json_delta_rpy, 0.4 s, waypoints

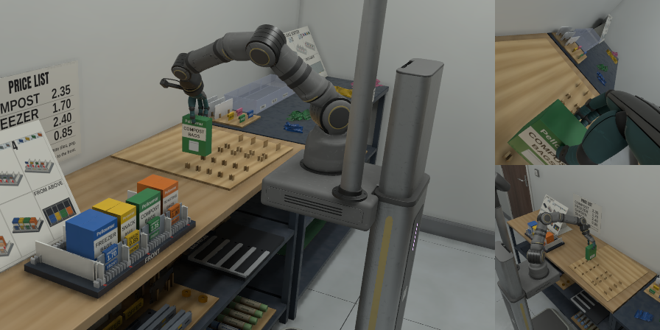R 522 -60 177, -1 0 -100, 2 -100 0, 34, tips 13 16 104, 17 62 105, 3 62 105. Base. Camera -425 1555 757, 40 -84 -36, -89 -45 6

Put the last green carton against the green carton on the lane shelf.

{"arm": {"position": {"x": 19.9, "y": 127.8, "z": 105.4}, "rotation": {"roll": 1.4, "pitch": 3.2, "yaw": 22.5}, "grip": 0.24, "thumb": {"thumb_x": 1.8, "thumb_y": 22.7, "thumb_z": -6.1}, "index": {"index_x": -0.4, "index_y": -15.7, "index_z": -4.0}, "middle": {"middle_x": 0.3, "middle_y": -8.4, "middle_z": -2.2}}, "base": {"forward": 0.0, "left": 0.1, "turn_left": 0.0}}
